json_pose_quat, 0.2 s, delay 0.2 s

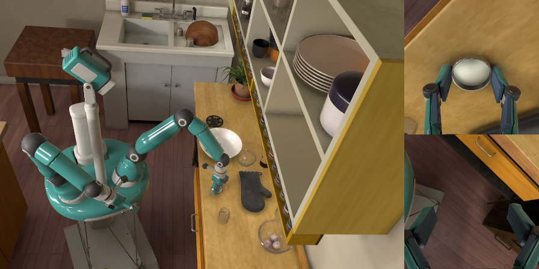R 356 62 179, 5 64 -77, 91 29 30, 96. L 320 551 15, 0 1 -100, -44 90 1, 54. Camera 1314 -213 1585, -61 39 -69, 45 89 10
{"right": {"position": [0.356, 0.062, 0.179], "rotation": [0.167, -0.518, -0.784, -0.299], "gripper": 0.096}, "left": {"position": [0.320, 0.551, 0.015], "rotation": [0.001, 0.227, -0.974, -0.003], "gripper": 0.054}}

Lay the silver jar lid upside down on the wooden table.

{"left": {"position": [0.321, 0.552, 0.015], "rotation": [0.002, 0.227, -0.974, -0.003], "gripper": 0.068}}
